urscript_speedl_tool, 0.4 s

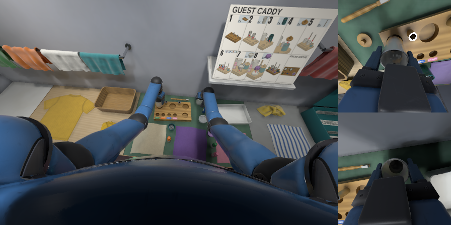R 283 834 593, 3 91 42, 100 0 -7, 66. L -85 790 531, -1 100 0, 88 0 -48, 66. Base. Camera 902, 0 88 47, 100 0 0

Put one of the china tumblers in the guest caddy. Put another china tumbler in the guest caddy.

speedl(in_tool([0.000, 0.000, 0.000, 0.00, 0.00, 0.00]), a=5) # right
rq_move(90) # right
speedl(in_tool([0.002, 0.001, 0.012, 0.00, 0.00, 0.00]), a=5) # left
rq_move(88) # left
set_base([0.000, 0.000, 0.000])
